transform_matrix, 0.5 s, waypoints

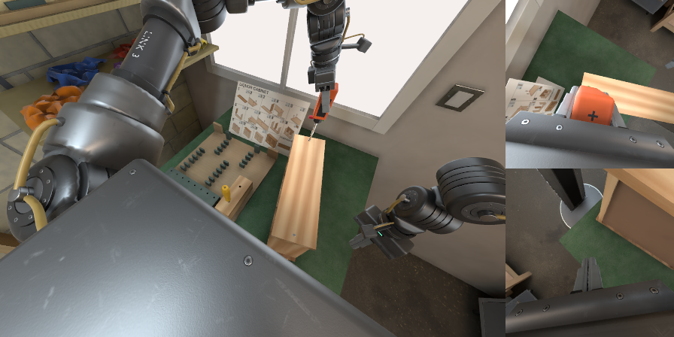R 353 -149 244, -22 12 -97, 47 88 0, 0. L 620 108 447, 11 -32 -94, -96 -30 -1, 42. Base. Head 34 55. Camera 107 40 762, 47 32 -82, 56 -83 0
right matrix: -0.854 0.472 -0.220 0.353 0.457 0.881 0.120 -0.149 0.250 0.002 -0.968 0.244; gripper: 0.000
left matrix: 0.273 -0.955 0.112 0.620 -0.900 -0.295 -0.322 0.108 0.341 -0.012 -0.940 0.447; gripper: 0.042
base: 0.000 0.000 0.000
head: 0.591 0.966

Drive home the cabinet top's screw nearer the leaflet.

right matrix: -0.851 0.474 -0.227 0.354 0.458 0.880 0.121 -0.149 0.258 -0.001 -0.966 0.244; gripper: 0.005
left matrix: 0.267 -0.959 0.097 0.620 -0.904 -0.285 -0.318 0.108 0.332 -0.003 -0.943 0.436; gripper: 0.032
base: 0.000 0.000 -0.001
